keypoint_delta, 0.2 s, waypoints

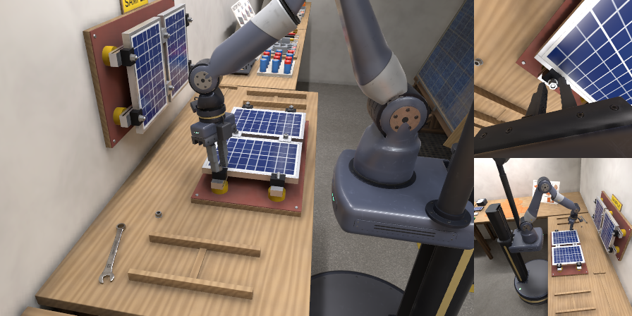R -42 507 806, 12 99 -11, 65 0 76, 23. Base. Camera 604, 0 52 86, 100 -1 0

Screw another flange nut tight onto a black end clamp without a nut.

R512499490476502519476503519 B500500500
